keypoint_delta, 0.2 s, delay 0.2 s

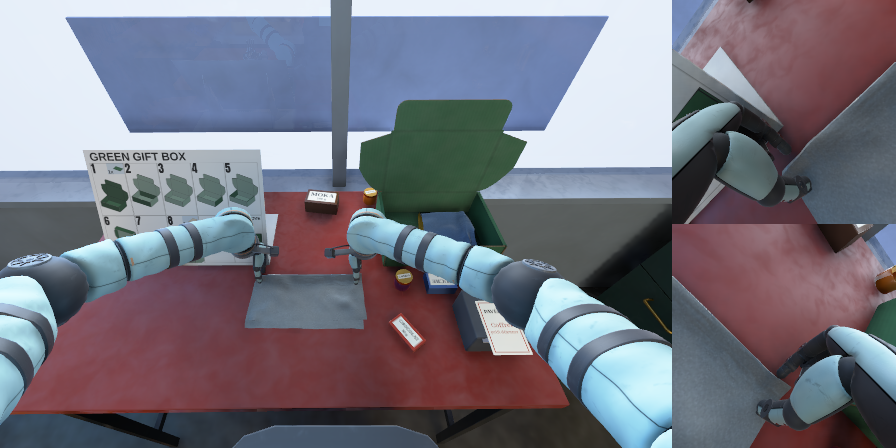R 50 648 416, 0 93 -37, -1 37 93, 17, tips 13 19 104, 13 61 105, 5 36 60. L -190 647 420, 1 93 -37, 1 -37 -93, 17, tips 13 -19 104, 13 -60 105, 5 -37 62. Base. Head 0 45. Camera 1469, 0 74 68, 100 0 0

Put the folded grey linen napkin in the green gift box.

R500500501500498496500501504t500500500i500500500m500500502 L500500502501498495501501504t500501500i500499501m500500499 B500500500 E500500
